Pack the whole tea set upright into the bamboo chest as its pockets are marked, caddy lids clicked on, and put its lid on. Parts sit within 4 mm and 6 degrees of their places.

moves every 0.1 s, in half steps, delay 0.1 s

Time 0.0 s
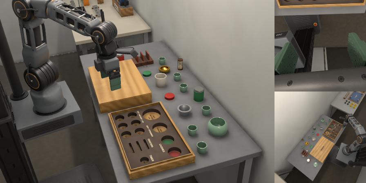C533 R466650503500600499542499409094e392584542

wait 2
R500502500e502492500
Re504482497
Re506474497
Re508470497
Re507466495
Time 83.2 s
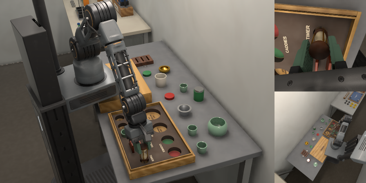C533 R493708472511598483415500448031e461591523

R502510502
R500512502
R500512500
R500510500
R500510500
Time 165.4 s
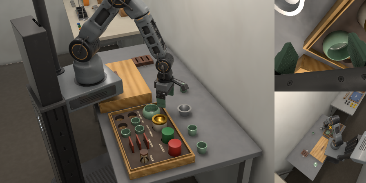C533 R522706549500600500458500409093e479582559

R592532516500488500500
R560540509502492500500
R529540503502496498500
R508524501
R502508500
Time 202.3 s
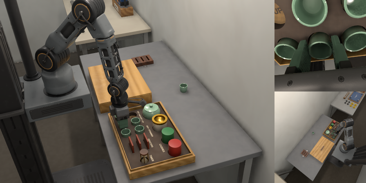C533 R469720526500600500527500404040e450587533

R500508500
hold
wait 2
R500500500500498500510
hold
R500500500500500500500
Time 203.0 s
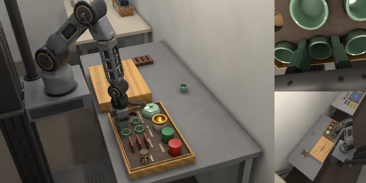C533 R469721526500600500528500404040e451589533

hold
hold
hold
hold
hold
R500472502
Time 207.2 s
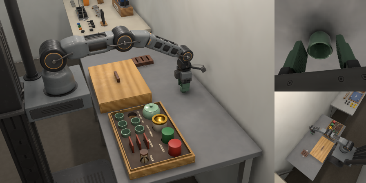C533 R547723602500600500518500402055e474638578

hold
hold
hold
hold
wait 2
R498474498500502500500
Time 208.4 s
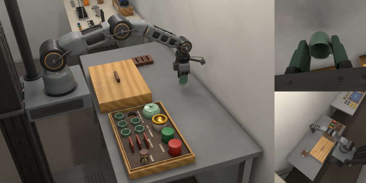C533 R544708600501600500507500400041e471621576

R428442441500538502500
R419458434500538502500
R414478431498538502500
R413490427498538500500
R413496425498540500500
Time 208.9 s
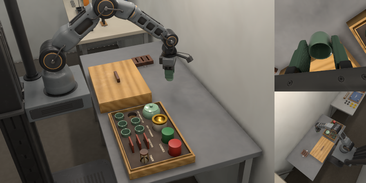C533 R525694584500600500473500404041e459594568

R413498427500540502500
R413500427500538502500
R413500427500538500500
R411500427498538500500
R412502429498538502500
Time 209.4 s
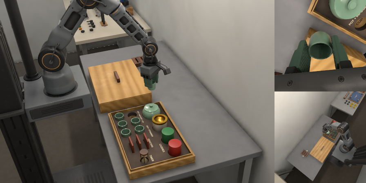C533 R502693564501600500441501419041e446580559

R418516430500538502500
R425534435500536500500
R446562454498530500500
R467584473498524502500
R488578488498514500500
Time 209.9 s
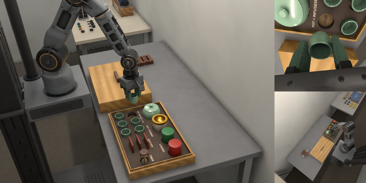C533 R480703547500600500417500445041e444579549

R495556497
R498528500500500500500
hold
hold
hold
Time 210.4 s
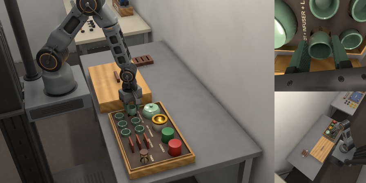C533 R479713546500600500414500448041e450584548

R500512502
R498526502
R498532500
R500528500
R500522500
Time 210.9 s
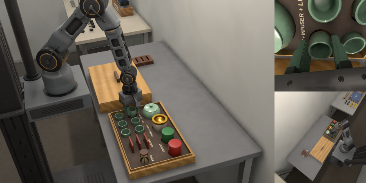C533 R479718546500600500414500448041e455588548

R500516500
R500508500
hold
hold
R500500500500500500510
hold
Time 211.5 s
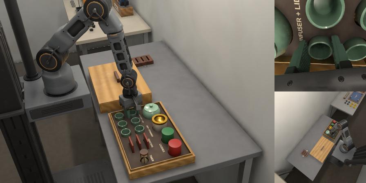C533 R479721546500600500415500448041e456590548

hold
hold
hold
hold
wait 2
R500476502
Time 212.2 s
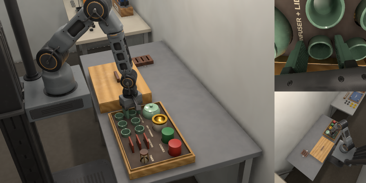C533 R479721546500600500414500448051e456590548

R499450506
R492430528500504500500
R484428553500506500483
R478442578500508500500
R472460594500510500500
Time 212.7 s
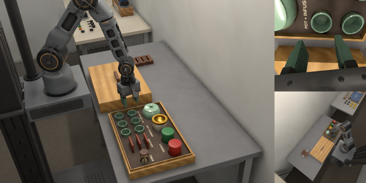C533 R477707554500600499413500451051e446580552

R472476602500512500500
R470486604502512502500
R470494606502510502500
R470498606500510500500
R471500608500512500500
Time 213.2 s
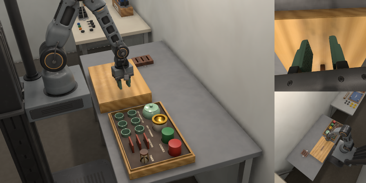C533 R468701583500600499408500460034e435575570

R471502608502512500500
R471502608502510502500
R470502606502510502500
R470502604502510500500
R473502597500510500500
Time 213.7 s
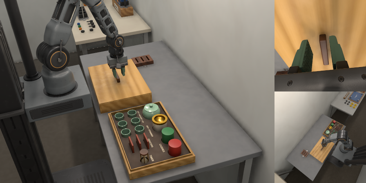C533 R460701611501600499405500470034e431577584

R478502576
R484502553
R492502528502502502500
hold
hold
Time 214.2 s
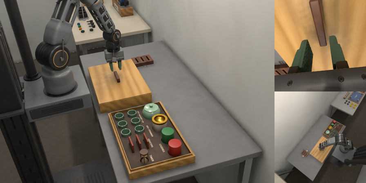C533 R456702624500600500404500473034e429579590

hold
R503510481
R505522467
R503538469
R501546482
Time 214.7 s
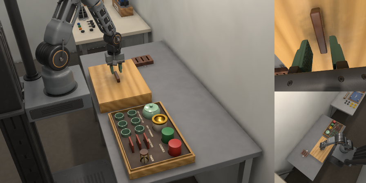C533 R457705619500600500404500473034e431580590

R501542492
R501530496
R502514498
R500504500
hold
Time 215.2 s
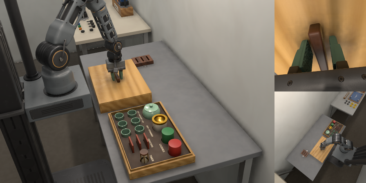C533 R457713617500600500404500473034e436585593

R500500500500500498473
hold
hold
hold
hold
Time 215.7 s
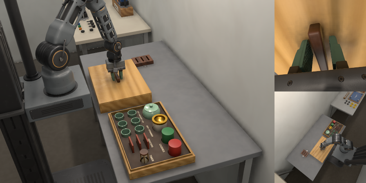C533 R457713617500600500404500473028e436585594

hold
hold
hold
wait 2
R500474500
R501446496
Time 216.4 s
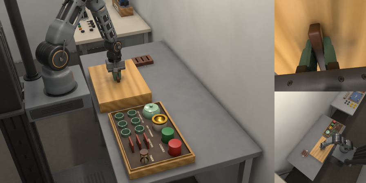C533 R457713617500600500404500473016e436585594

R506422487
R510410474
R516412461
R520426446
R524442433
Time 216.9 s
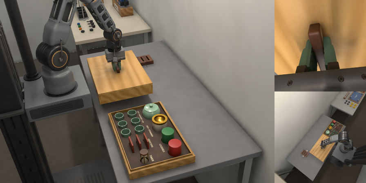C533 R459695612500600500404500473016e426574580

R528456425
R529468418
R531478414500500500500
R531486414
R532492412
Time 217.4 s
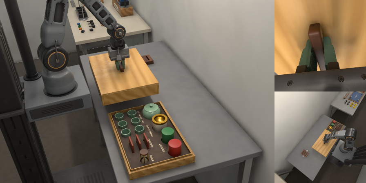C533 R467684592500600500404500472016e421568567

R532496412
R532496412
R532496412
R532496412
R530498412
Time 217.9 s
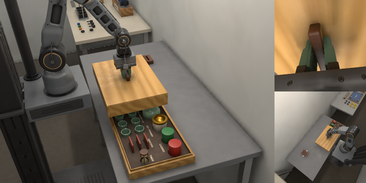C533 R475684569500600500404500472016e423568559

R532498412500500500500
R532496410
R532496410
R530496412
R530496412
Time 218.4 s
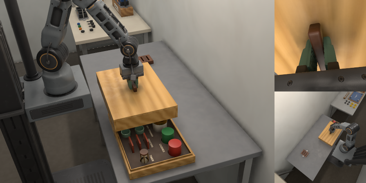C533 R484684543500600500404500472016e430571550

R532496412
R532498410
R532502412
R531508416
R524518433
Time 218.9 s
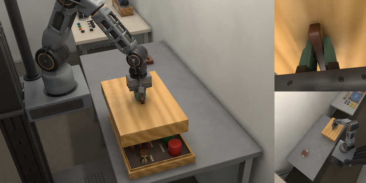C533 R492684522499600500404499472016e436575542

R517526453
R510528474
R506528485
R503528493
R502528498
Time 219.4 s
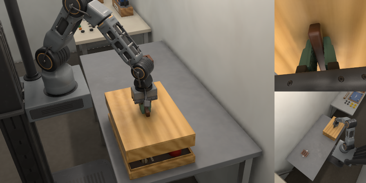C533 R496692511500600500404500472016e444582534

R500526500
R500524500
R500512500
hold
hold
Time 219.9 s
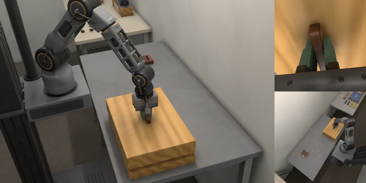C533 R497699510500600500404500472016e447585533

hold
R498496500
R500500500
R502504500
R502506500
R502506500
R500506500
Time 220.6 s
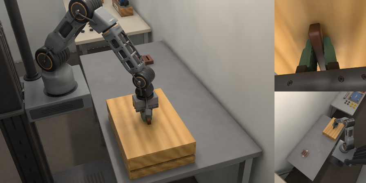C533 R497701510500600500404500472016e448586532

R500508500
R498508500
R500506500
R500506500
R500504500
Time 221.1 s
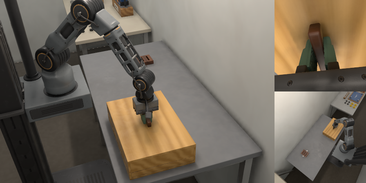C533 R497704510500600500404500472016e449587531

hold
hold
R498498500
R498500500502500500518
hold
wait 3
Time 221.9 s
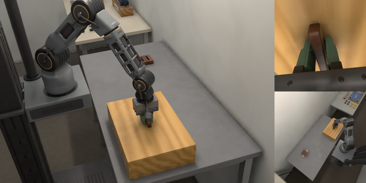C533 R497704510500600500404500472026e449588531

hold
hold
hold
R500474500
R500446502
R494418503
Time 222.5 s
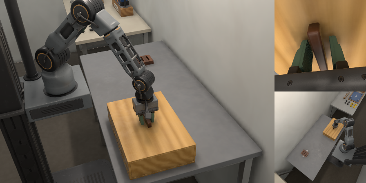C533 R497701510500600500404500472034e446585533

R487404506500500500540
R472400513500500500540
R455406521500500502540
R436428531500500502540
R425452536500500500540
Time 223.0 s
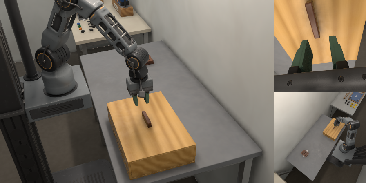C533 R491678513500600500404500472034e432573539

R434476533500500500540
R453490524500500502540
R476500512500500502533
hold
hold
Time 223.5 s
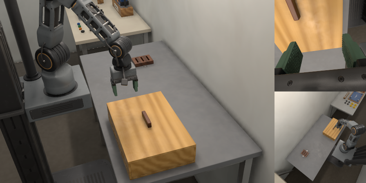C533 R476672520500600500404500472084e417567546

hold
hold
hold
hold
hold
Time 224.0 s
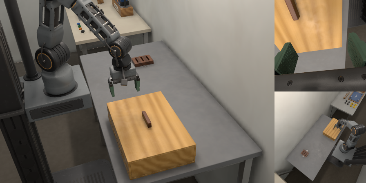C533 R476672520500600500404500472094e418567546

hold
hold
hold
hold
hold
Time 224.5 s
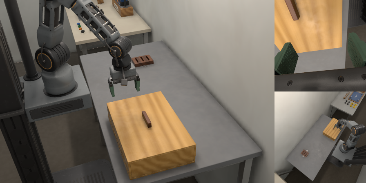C533 R476672520500600500404500472094e418567546

done
